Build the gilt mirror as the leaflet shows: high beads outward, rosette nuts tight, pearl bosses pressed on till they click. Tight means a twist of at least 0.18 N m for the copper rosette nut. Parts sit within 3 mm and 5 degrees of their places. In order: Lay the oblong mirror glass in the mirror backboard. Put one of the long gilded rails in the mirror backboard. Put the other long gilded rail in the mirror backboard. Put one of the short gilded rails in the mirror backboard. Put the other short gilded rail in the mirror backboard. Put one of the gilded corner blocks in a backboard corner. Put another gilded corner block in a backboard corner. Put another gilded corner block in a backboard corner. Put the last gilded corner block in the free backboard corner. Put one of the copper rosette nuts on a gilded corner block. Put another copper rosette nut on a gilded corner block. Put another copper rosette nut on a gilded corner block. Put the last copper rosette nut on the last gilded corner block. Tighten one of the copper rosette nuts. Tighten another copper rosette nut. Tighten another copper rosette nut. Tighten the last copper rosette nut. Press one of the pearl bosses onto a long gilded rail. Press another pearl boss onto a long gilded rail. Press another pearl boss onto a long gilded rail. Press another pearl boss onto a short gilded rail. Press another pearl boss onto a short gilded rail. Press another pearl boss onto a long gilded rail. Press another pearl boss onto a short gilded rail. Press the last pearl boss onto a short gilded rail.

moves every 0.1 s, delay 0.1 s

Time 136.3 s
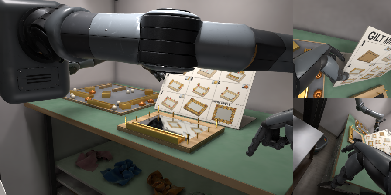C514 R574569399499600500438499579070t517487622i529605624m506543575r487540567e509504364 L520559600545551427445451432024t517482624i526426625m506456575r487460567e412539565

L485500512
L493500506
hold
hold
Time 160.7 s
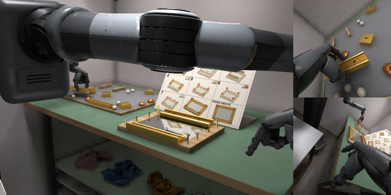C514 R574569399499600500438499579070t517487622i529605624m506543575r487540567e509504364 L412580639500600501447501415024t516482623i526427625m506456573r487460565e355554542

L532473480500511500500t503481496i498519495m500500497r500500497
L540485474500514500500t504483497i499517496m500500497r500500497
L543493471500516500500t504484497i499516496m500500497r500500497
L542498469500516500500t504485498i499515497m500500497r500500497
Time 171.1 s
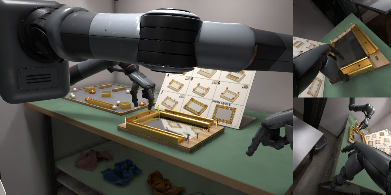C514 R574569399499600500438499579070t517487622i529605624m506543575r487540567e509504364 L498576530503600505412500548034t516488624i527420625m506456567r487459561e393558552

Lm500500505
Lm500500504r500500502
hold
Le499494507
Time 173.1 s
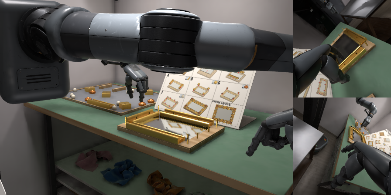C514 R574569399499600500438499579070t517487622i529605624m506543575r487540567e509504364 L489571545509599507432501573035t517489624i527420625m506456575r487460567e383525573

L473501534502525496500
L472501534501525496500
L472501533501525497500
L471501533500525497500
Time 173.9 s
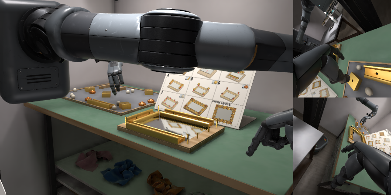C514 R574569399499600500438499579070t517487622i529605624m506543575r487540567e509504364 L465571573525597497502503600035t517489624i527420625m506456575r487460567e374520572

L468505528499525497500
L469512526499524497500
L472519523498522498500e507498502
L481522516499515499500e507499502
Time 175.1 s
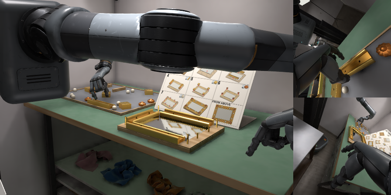C514 R574569399499600500438499579070t517487622i529605624m506543575r487540567e509504364 L445582590526594480552504585035t517489624i527420625m506456575r487460567e377520573

L500512500
L500511500
L500509500
L500505500
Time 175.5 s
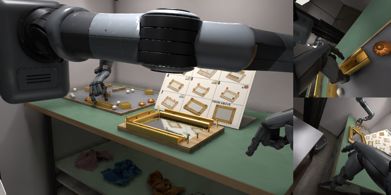C514 R574569399499600500438499579070t517487622i529605624m506543575r487540567e509504364 L445587590526594479552504585035t517489624i527420625m506456575r487460567e377523573

L500503501
L501501502
L502500502
L503500503
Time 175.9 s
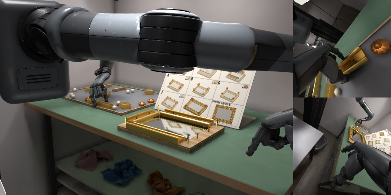C514 R574569399499600500438499579070t517487622i529605624m506543575r487540567e509504364 L445588590526594480552504585035t517489624i527419625m506456575r487460567e378524572

L504500503
L504500504
L504500504i499505500
L504500504i499507500
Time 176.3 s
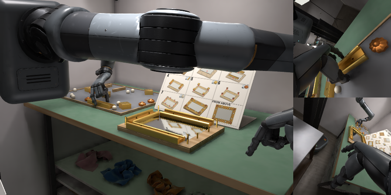C514 R574569399500600500438499579070t517487622i529605624m506543575r487540567e509504364 L446588591526594479552504585038t517489624i527413625m506456575r487460567e380525573

L504499505t500499500i499510500
L504499505501499500500i499512500
L504500504i499509500
Li500500501
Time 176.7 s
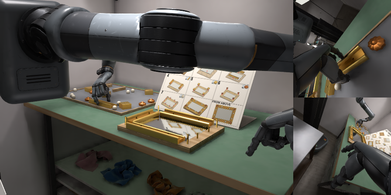C514 R574569399499600500438499579070t517487622i529605624m506543575r487540567e509504364 L448588593526595480552504586034t517489623i526421625m506456575r487460567e382525573

Li500497500
L498500499
L498500498
Li500499500
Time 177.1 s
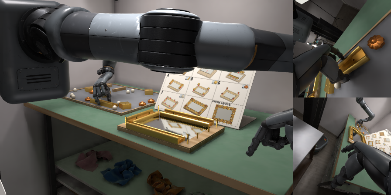C514 R574569399499600500438499579070t517487622i529605624m506543575r487540567e509504364 L448588593526595480551504586034t517488624i527420625m506456575r487460567e382525573

hold
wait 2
L499500500
hold
L499500500
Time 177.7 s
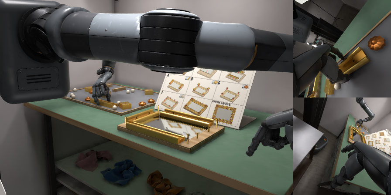C514 R574569399499600500438499579070t517487622i529605624m506543575r487540567e509504364 L448588593526595480551504586034t517488624i527419625m506456575r487460567e382525573

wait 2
L500502500
L500504500500499500500
L501504501500498500500
L501503501
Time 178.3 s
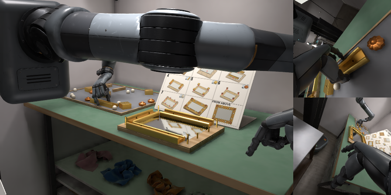C514 R574569399499600500438499579070t517487622i529605624m506543575r487540567e509504364 L447589593526595480551504586034t517488624i527419625m506456575r487460567e382525573

hold
hold
Lt501497500i500503500
Lt500495500i499508500
L500503500i499510500
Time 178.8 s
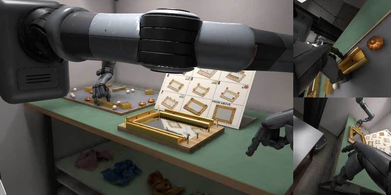C514 R574569399500600500438499579070t517487622i529605624m506543575r487540567e509504364 L448589593526595481550504587034t516487623i527419625m506456575r487460567e382525573

Lt500496500i499505500
L501503501500499499500t500496500i499506500
hold
L501501501t500496500
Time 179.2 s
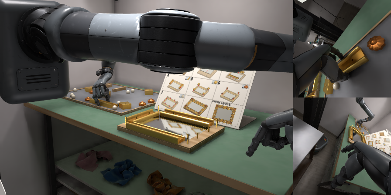C514 R574569399500600500438499579070t517487622i529605624m506543575r487540567e509504364 L448589593526594480549504587027t516482624i526422625m506456575r487460567e382525573

L500491501i500506499
L501477500t502485497i499516496m500500497r500499498
L505463495501498500500t502479495i498520494r500500497
L511457488500495500500t501485497i499513497m500500497r500500497e494481504
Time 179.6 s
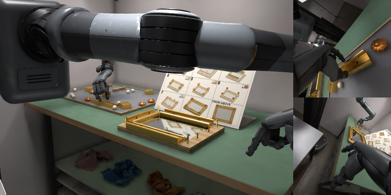C514 R574569399499600500438499579070t517487622i529605624m506543575r487540567e509505364 L448582593527594481549504587011t517473622i525435623m506456573r487459565e381523573

L522467477499490500500t499510502i501490503m500500502r500500502
L496512504500502500500r500500503
hold
hold
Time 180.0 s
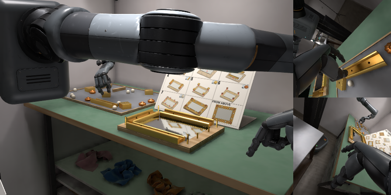C514 R574570398499600501438499579070t517487622i529605624m506543575r487540567e509504364 L450578591527595482547503588017t517476623i526430625m506456574r487460566e379520574

hold
hold
L500499499i500499500
Lt500505502i501493502
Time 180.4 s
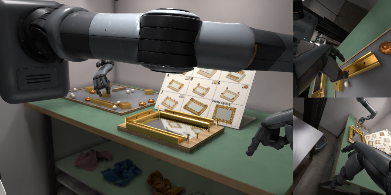C514 R574569399499600500438499579070t517487622i529605624m506543575r487540567e509504364 L449578591527594482547503588020t517479623i526429625m506456574r487460567e379520574

Lt500516502i502482502
Lt501524501i503473500
Lt500527497i502475497
Lt500519496
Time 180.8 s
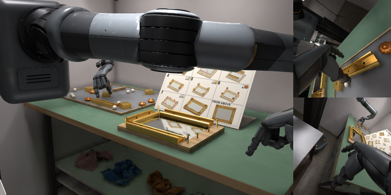C514 R574569399499600500438499579070t517487622i529605624m506543575r487540567e509504364 L449578592527594482547503588053t517499625i528404626m506456574r487460567e379520574

hold
hold
hold
hold
L499504500500501500500t500488502i499505501
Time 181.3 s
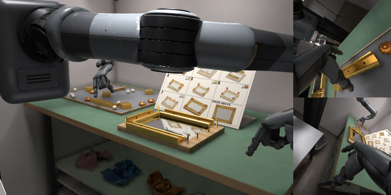C514 R574569399499600500438499579070t517487622i529605624m506543575r487540567e509504364 L449578592527594482547503588071t517513622i529395624m506456574r487460567e379520574

L499509501500503501500t500483500i499511501
L499511501499504501500t500484496i499511500
L499510501499503500500t500487490i499512496
L499509501500503500500t500494493i499512489
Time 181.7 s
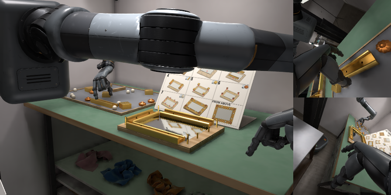C514 R574569399499600500438499579070t517487622i529605624m506543575r487540567e509504364 L449581592526595480551505586049t517497622i528406625m506456574r487460567e381522573

L499509501500503501500t500496493i499506493e506501501
Lt500497495i500504493
L500501500500501500500t500498500i500501500
L500500500t500494500i499507499m500501498r500500498
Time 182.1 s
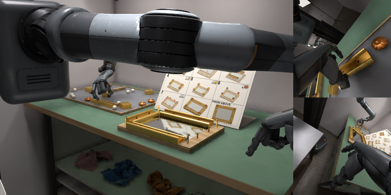C514 R574569399499600500438499579070t517487622i529605624m506543575r487540567e509505364 L449584592524595478554505584035t517488611i527418615m506456574r487460567e383523574

Lt500499500i500501500m500501500r500500499
Lt501496498i500504498m500500499r500500499
Lt501494498i500506498m500500497r500500497
Lt501493498i500507498
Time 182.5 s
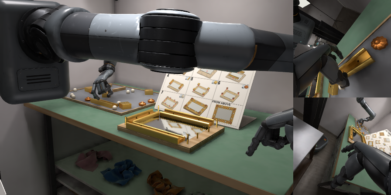C514 R574569399499600500438499579070t517487622i529605624m506543575r487540567e509505364 L449585592524595478554505584028t517484611i527422614m506456573r487460565e383523574

Lt499505499i500496498m500500502r500500502
Lt499507500
L500504500
L501508501
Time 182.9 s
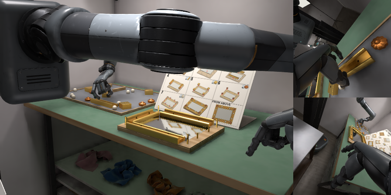C514 R574569399499600500438499579070t517487622i529605624m506543575r487540567e509505364 L449585592524595478554505584030t517485610i527422612m506456574r487460566e383523574

L501512500
L500515500
L499514500
L500510500
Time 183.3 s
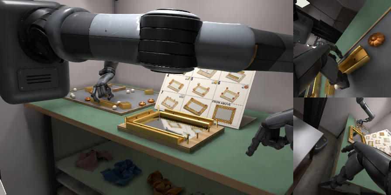C514 R574569399499600500438499579070t517487622i529605624m506543575r487540567e509505364 L449590592524595478554505584033t517487610i527420612m506456574r487460567e384525573

L500507500
L500504500
L500503500
hold
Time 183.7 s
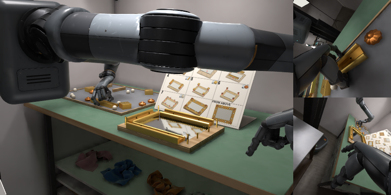C514 R574569399499600500438499579070t517487622i529605624m506543575r487540567e509505364 L449592592524595479554505584032t517487610i527420612m506456574r487460567e385527573

hold
Lt501496498i500505498
hold
L499502500500500500500t501496498i500505498
Lt500496499i500503499
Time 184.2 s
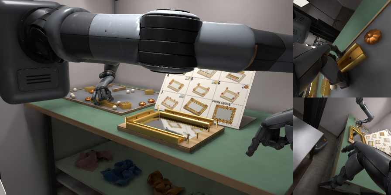C514 R574569399499600500438499579070t517487622i529605624m506543575r487540567e509505364 L449593593524595479554505584028t517484608i527424610m506456574r487460567e385527573

Lt500499500i500501500
L500500500t500493499i499507498m500500499r500500499
L500493500t501487497i499513495m500500497r500500497
L500481500t502483496i499516494
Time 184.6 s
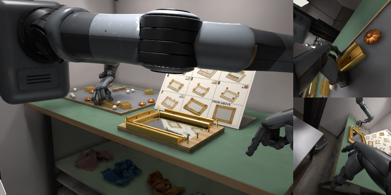C514 R574569399499600500438499579070t517487622i529605624m506543575r487540567e509505364 L449593592524595479554505584025t517482608i526426609m506456574r487460566e385527573

L503469497500498500500t502485496i499513495m500500497r500500497
L507459492500496500500i499514495m500500497r500500497
L515461483500493500500i499513496m500500497r500500497e492483503
L527473472500488500500t502488497i499511496m500500497r500500497
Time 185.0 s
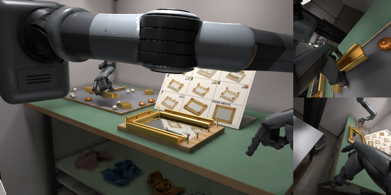C514 R574569399499600500438499579070t517487622i529605624m506543575r487540567e509505364 L451578590525595480550504586023t516481608i526427609m506456570r487460562e382522574

L535486465499485500500i499512496m500500497r500500497
L537495461499484499500t502489497i499511496m500500497
L537499461499483499500m500500497r500499498
L537499461499482499500e504506499
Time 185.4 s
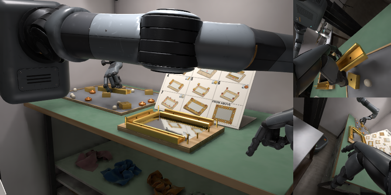C514 R574569399499600500438499579070t517487622i529605624m506543575r487540567e509505364 L467573574529595487529504595023t516481608i526426609m506456566r487460559e381521574

L538499460499482499500t502490498i499510497m500499498r500499499e507507499
L538500460499483499500r500499499e510508499
L538500461500483499500r500499499
L538500461500482499500t502491497r500499499
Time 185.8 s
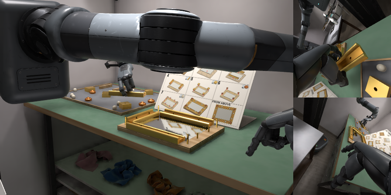C514 R574569399499600500438499579070t517487622i529605624m506543575r487540567e509504364 L483573557532594494503505600024t516481608i526426609m506455564r487458557e385524573

L538500460500482499500
L539499460500483499500
L539500460500483499500
L539500461500483499500
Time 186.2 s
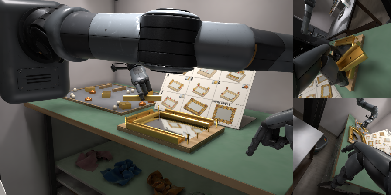C514 R574569399500600500438499579070t517487622i529605624m506543575r487540567e509504364 L500573540533594503477505597024t516481608i526427609m506455564r486457556e393529572

L539500461500483498500t502491498i499509497
L539499460500482498500
L538499459500482498500
L539499459501483499500
